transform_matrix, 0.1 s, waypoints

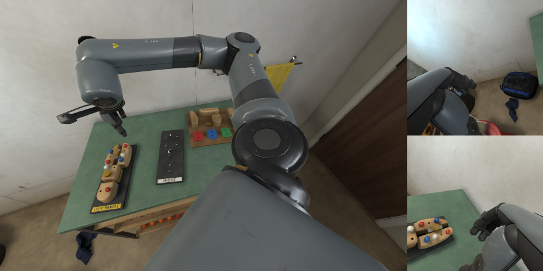R 533 -139 286, 0 0 -100, 98 -19 0, 53, tips 17 10 124, 27 79 125, 6 79 125, -13 40 67. L 414 443 356, 0 0 -100, -100 0 0, 96, tips 17 13 122, 29 -106 123, 6 -107 125, -18 -107 121. Base. Head -52 50. Camera 97 -61 632, 39 -51 -77, -79 -61 0
right matrix: 0.189 0.982 -0.003 0.533 0.982 -0.189 -0.002 -0.139 -0.002 -0.002 -1.000 0.286; gripper: 0.053; thumb: 0.017 0.010 0.124; index: 0.027 0.079 0.125; middle: 0.006 0.079 0.125; ring: -0.013 0.040 0.067
left matrix: -0.001 -1.000 0.000 0.414 -1.000 0.001 -0.002 0.443 0.002 0.000 -1.000 0.356; gripper: 0.096; thumb: 0.017 0.013 0.122; index: 0.029 -0.106 0.123; middle: 0.006 -0.107 0.125; ring: -0.018 -0.107 0.121
base: 0.000 0.000 0.000
head: -0.911 0.873

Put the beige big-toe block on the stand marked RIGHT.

right matrix: 0.198 0.980 -0.004 0.543 0.980 -0.198 -0.003 -0.200 -0.004 -0.003 -1.000 0.262; gripper: 0.042; thumb: 0.017 0.020 0.123; index: 0.025 0.072 0.124; middle: 0.006 0.072 0.123; ring: -0.013 0.040 0.065
left matrix: 0.000 -1.000 0.000 0.415 -1.000 0.000 0.000 0.442 0.000 0.000 -1.000 0.356
head: -0.902 0.872
